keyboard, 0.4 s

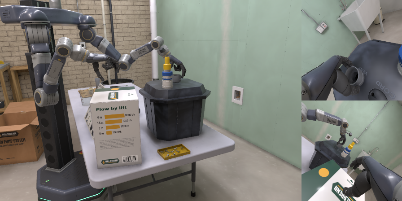R -209 172 1077, 38 91 17, 83 -42 37, 67, tips 15 6 125, 24 88 125, 7 87 125, -10 40 66, -21 39 59. L 151 251 1387, 0 100 -1, -100 0 5, 60, tips 15 -9 125, 24 -84 125, 6 -84 125, -10 -41 64, -22 -39 59. Base. Camera 1107, -1 28 96, 100 4 0

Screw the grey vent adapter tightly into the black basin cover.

R> s1 L> r1 q29 x7 thumb 0 -1 0 index 0 1 0 middle 0 1 0 ring 0 1 2 little 1 0 1
